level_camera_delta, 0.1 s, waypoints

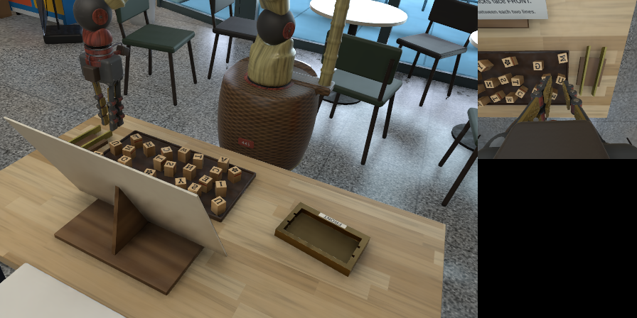R -304 540 888, 2 100 0, -91 2 41, 24. Base. Camera 668, 4 59 81, 100 -7 0

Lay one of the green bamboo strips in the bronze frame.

R440534525500509502500 B500501500
